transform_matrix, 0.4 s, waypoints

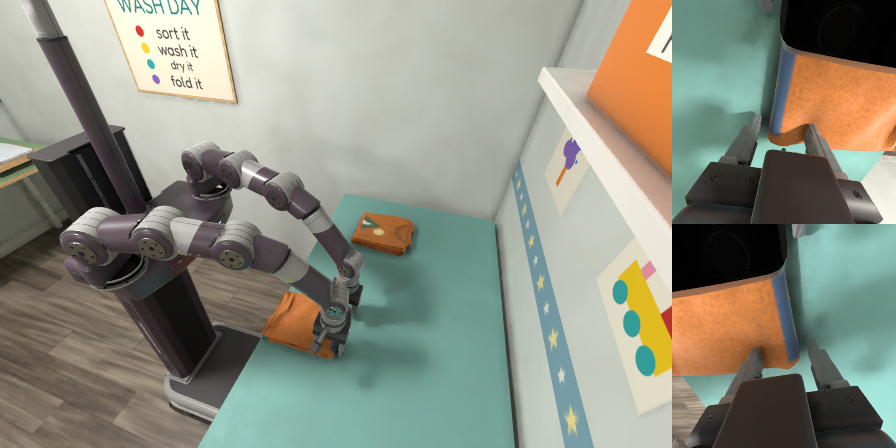R 560 -65 809, -9 -1 -100, 100 -1 -9, 64. L 560 69 808, -9 1 -100, -100 1 9, 63. Base. Camera 729 -524 1662, -24 74 -63, 95 31 0
right matrix: 0.012 0.996 -0.086 0.560 1.000 -0.012 -0.006 -0.065 -0.007 -0.086 -0.996 0.809; gripper: 0.064
left matrix: -0.007 -0.996 -0.092 0.560 -1.000 0.007 0.005 0.069 -0.005 0.093 -0.996 0.808; gripper: 0.063
base: 0.000 0.000 0.000

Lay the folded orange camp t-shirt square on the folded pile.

right matrix: 0.012 0.996 -0.085 0.559 1.000 -0.012 -0.005 -0.065 -0.006 -0.085 -0.996 0.803; gripper: 0.063
left matrix: -0.007 -0.996 -0.092 0.560 -1.000 0.007 0.005 0.069 -0.005 0.092 -0.996 0.805
